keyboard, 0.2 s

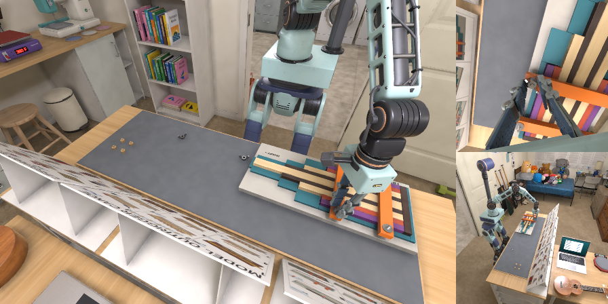R 289 517 315, 0 100 -1, -10 1 99, 25. Base. Camera 610, -1 71 71, 100 1 0

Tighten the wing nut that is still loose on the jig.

> d2 r19 w5 q2
